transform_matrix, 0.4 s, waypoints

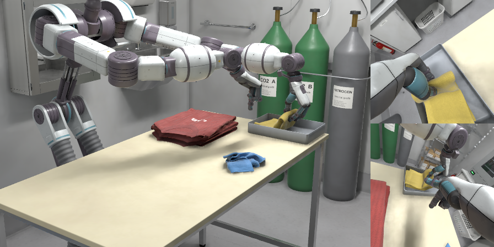R 811 219 168, 1 0 -100, 51 86 0, 0, tips 81 108 104, 24 68 156, 8 54 93. L 903 452 81, -42 0 -91, -91 1 42, 7, tips 18 -37 154, 29 -65 155, 6 -64 156. Base. Camera 1875 -1728 764, -56 78 -29, 81 58 0
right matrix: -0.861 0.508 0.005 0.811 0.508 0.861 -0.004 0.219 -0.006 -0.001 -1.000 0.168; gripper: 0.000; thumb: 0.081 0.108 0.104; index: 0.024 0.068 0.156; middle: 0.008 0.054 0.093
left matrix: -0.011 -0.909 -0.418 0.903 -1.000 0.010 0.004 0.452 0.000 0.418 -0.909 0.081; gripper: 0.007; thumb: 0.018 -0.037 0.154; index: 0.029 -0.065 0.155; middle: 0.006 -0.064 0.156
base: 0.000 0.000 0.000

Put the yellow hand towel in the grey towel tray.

right matrix: -0.861 0.508 0.005 0.811 0.508 0.861 -0.003 0.218 -0.006 0.000 -1.000 0.168; thumb: 0.039 0.056 0.098; index: 0.021 0.067 0.155
left matrix: -0.010 -0.915 -0.404 0.910 -1.000 0.009 0.004 0.452 0.000 0.404 -0.915 0.072; gripper: 0.000; thumb: 0.023 -0.060 0.148; index: 0.029 -0.054 0.150; middle: 0.006 -0.057 0.152
